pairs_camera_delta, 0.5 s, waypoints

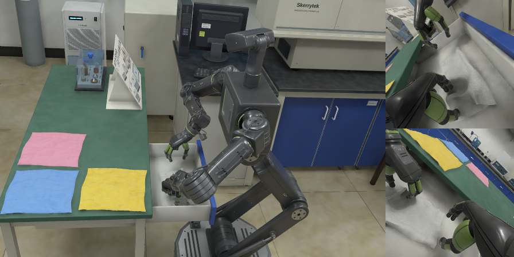R -73 138 1873, -8 83 55, -96 8 -26, 50, tips 15 14 124, 24 80 125, 6 80 126, -10 40 66, -21 39 60. L -83 304 1754, -10 83 55, 35 55 -76, 50, tips 15 -14 125, 24 -79 125, 6 -79 125, -10 -41 66, -21 -39 59. Base. Camera 1918, 9 -83 -55

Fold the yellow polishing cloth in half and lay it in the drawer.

R: position x=+0 y=+0 z=+0 grip=-1 thumb thumb_x=+0 thumb_y=+0 thumb_z=+0 index index_x=+0 index_y=+0 index_z=+0 middle middle_x=+0 middle_y=+0 middle_z=+0 ring ring_x=+0 ring_y=+0 ring_z=-1 little little_x=+0 little_y=+0 little_z=+0 | L: position x=+3 y=+4 z=-5 rotation rx=+0.0 ry=+0.0 rz=+0.0 grip=+1 thumb thumb_x=+0 thumb_y=+0 thumb_z=+0 index index_x=-1 index_y=+0 index_z=+1 middle middle_x=+0 middle_y=-1 middle_z=+0 ring ring_x=+0 ring_y=+0 ring_z=+0 little little_x=+0 little_y=+0 little_z=+0
